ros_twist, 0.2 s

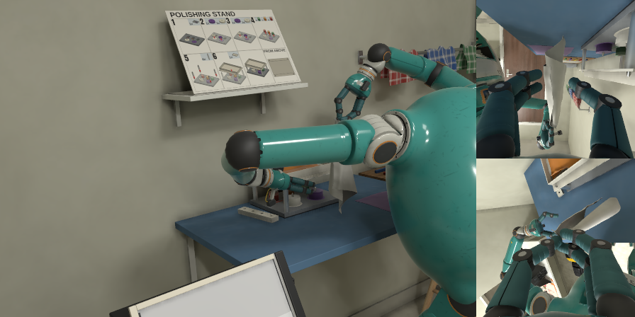R 389 39 350, 18 58 -79, -23 -76 -61, 0, tips 0 2 143, 12 15 146, -12 8 144. L 391 196 148, 1 -93 -36, 100 1 0, 41, tips 0 30 146, 12 -29 147, -12 -29 146. Base. Camera -725 1092 558, 84 -50 -21, -52 -85 -7

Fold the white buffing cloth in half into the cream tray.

right_twist: {linear: {x: 0.000, y: -0.002, z: 0.002}, angular: {x: -0.06, y: 0.04, z: -0.15}}
right_gripper: {position: 0.000}
right_thumb: {thumb_x: 0.000, thumb_y: 0.000, thumb_z: 0.000}
right_index: {index_x: 0.000, index_y: 0.000, index_z: 0.000}
right_middle: {middle_x: 0.000, middle_y: 0.000, middle_z: 0.000}
left_twist: {linear: {x: 0.000, y: 0.000, z: 0.000}, angular: {x: 0.00, y: 0.00, z: 0.00}}
left_gripper: {position: 0.042}
left_thumb: {thumb_x: 0.000, thumb_y: 0.000, thumb_z: 0.000}
left_index: {index_x: 0.000, index_y: 0.000, index_z: 0.000}
left_middle: {middle_x: 0.000, middle_y: 0.000, middle_z: 0.000}
cmd_vel: {linear: {x: 0.000, y: 0.000}, angular: {z: 0.00}}
